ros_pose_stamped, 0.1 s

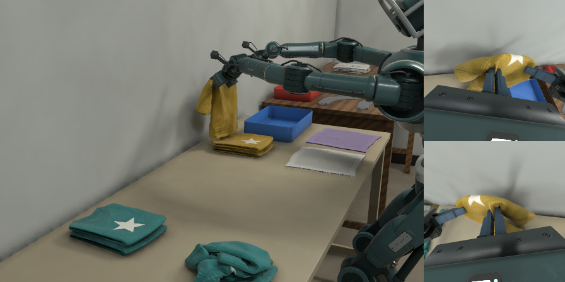R 753 -111 272, 67 54 -51, 43 -84 -33, 5. L 753 14 270, 67 -53 -51, -42 -84 33, 4. Base. Camera -100 1839 676, 41 -86 -30, -90 -43 0
right_pose: {position: {x: 0.7532, y: -0.1114, z: 0.2723}, orientation: {x: -0.860, y: -0.127, z: -0.424, w: 0.253}}
right_gripper: {position: 0.0046}
left_pose: {position: {x: 0.7534, y: 0.0137, z: 0.2701}, orientation: {x: 0.861, y: -0.118, z: 0.425, w: 0.252}}
left_gripper: {position: 0.0041}
base: {forward: 0.0000, left: 0.0000, turn_left: 0.000}

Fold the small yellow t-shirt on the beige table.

right_pose: {position: {x: 0.7364, y: -0.1120, z: 0.2585}, orientation: {x: -0.873, y: -0.120, z: -0.398, w: 0.255}}
right_gripper: {position: 0.0000}
left_pose: {position: {x: 0.7363, y: 0.0133, z: 0.2560}, orientation: {x: 0.874, y: -0.112, z: 0.399, w: 0.254}}
left_gripper: {position: 0.0000}
base: {forward: 0.0000, left: 0.0001, turn_left: 0.000}
